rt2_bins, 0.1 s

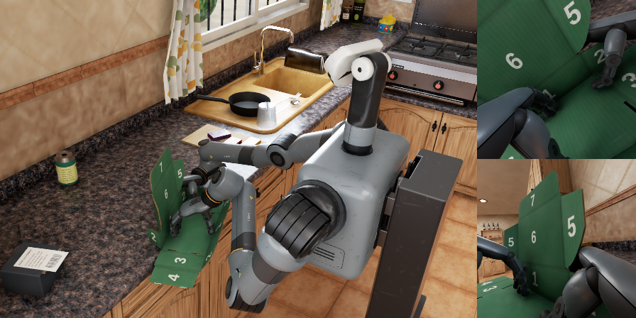R 607 -103 929, -38 76 -52, 63 63 45, 57, tips 19 10 120, 27 83 124, 6 83 125, -16 83 121. L 508 -42 921, -2 -2 -100, -92 -39 3, 87, tips 17 5 124, 28 -99 125, 6 -99 125, -17 -99 121. Base. Camera -201 928 1866, 43 -75 -50, -85 -52 4

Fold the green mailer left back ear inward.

0 128 128 128 128 128 128 75 128 128 128 128 128 128 128 128 128 128 128 128 128 128 129 128 128 128 3 128 128 128 128 128 128 128 128 128 128 128 128 128 128 128
